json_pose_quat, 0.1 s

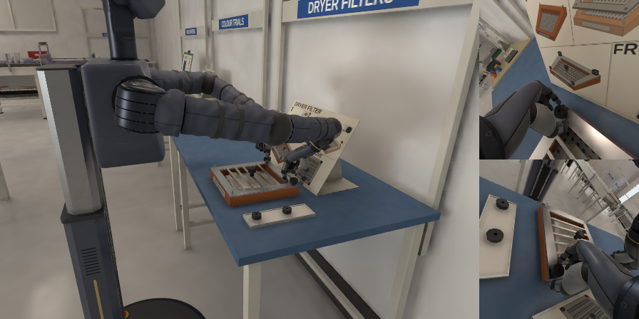R 570 -60 917, -1 2 -100, -84 55 1, 22, tips 15 21 125, 15 73 126, 7 43 74, -10 40 66, -22 39 59. L 574 170 919, 1 0 -100, -49 -87 0, 22, tips 15 -21 124, 15 -73 126, 7 -43 74, -10 -40 66, -22 -39 59. Base. Camera 35 -962 1388, 32 88 -36, 94 -34 0
{"right": {"position": [0.570, -0.060, 0.917], "rotation": [0.001, -0.475, 0.880, 0.008], "gripper": 0.022, "thumb": [0.015, 0.021, 0.125], "index": [0.015, 0.073, 0.126], "middle": [0.007, 0.043, 0.074], "ring": [-0.010, 0.040, 0.066], "little": [-0.022, 0.039, 0.059]}, "left": {"position": [0.574, 0.170, 0.919], "rotation": [0.001, -0.968, 0.252, -0.004], "gripper": 0.022, "thumb": [0.015, -0.021, 0.124], "index": [0.015, -0.073, 0.126], "middle": [0.007, -0.043, 0.074], "ring": [-0.010, -0.040, 0.066], "little": [-0.022, -0.039, 0.059]}, "base": [0.000, 0.000, 0.000]}

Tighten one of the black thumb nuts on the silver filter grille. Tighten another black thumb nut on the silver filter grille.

{"right": {"position": [0.571, -0.059, 0.919], "rotation": [0.000, -0.589, 0.808, 0.002], "gripper": 0.023, "ring": [-0.010, 0.041, 0.065]}, "left": {"position": [0.573, 0.170, 0.919], "rotation": [0.002, -0.993, 0.119, 0.000], "thumb": [0.015, -0.020, 0.124]}}
